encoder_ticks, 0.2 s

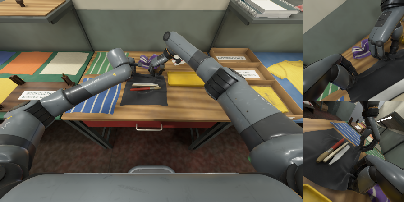R joints 71 19 -48 38 95 -74 -68, 691 -35 795, 0 1 -100, -1 100 1, 12, tips 18 38 120, 25 65 123, 6 68 123, -14 66 121. L joints 46 44 -53 99 28 -66 63, 670 112 827, 9 -7 -99, -100 0 -9, 0, tips 17 -44 121, 24 -57 124, 6 -55 124, -13 -52 121. Torso joints 561. Base. Head 0 55. Camera 122 0 1305, 57 0 -82, 0 -100 0
2852,2261,1506,2485,3128,1210,1270,12,18,38,120,25,65,123,6,68,123,-14,66,121,2574,2552,1441,3171,2369,1302,2769,0,17,-44,121,24,-57,124,6,-55,124,-13,-52,121,561,0,0,2048,2047,2673

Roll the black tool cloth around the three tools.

2852,2260,1505,2480,3127,1210,1267,3,18,42,119,24,58,123,6,64,123,-14,62,121,2574,2553,1441,3171,2370,1302,2768,0,19,-56,116,23,-47,120,6,-52,122,-13,-52,121,561,0,0,2048,2048,2673
